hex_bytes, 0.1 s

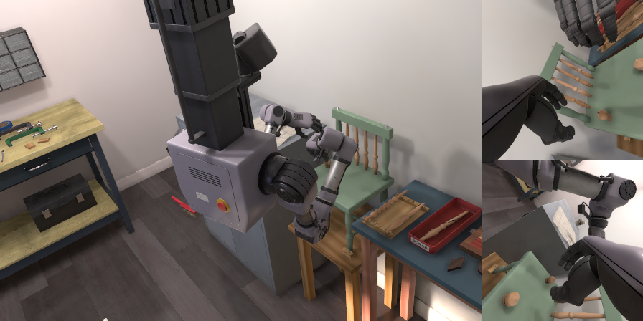R 165 936 1421, 28 88 38, -60 -15 79, 41, tips 15 19 124, 23 75 125, 5 75 125, -13 75 122, -34 75 110. L 155 938 1600, 37 87 33, -92 29 27, 41, tips 15 -19 124, 23 -75 125, 5 -75 125, -13 -76 122, -34 -76 109. Base. Camera 1110, -9 53 84, 99 16 0

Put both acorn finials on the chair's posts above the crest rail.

80080080080080080091080080080080080080080080080080080080080080080080080080080080080091E80080080080080080080080080080080080080080080084A86E77D
